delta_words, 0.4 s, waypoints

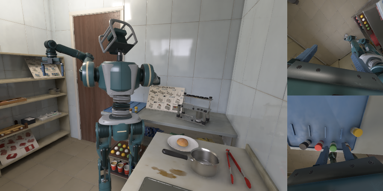R -165 388 1463, 1 100 0, 100 -1 -4, 41. L -662 94 1053, 0 100 0, 97 0 25, 110. Base. Camera 519, 1 22 98, 100 -3 0

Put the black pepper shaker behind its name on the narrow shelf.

R left 88 down 20 away 5 ccw 13 L right 0 B500500500
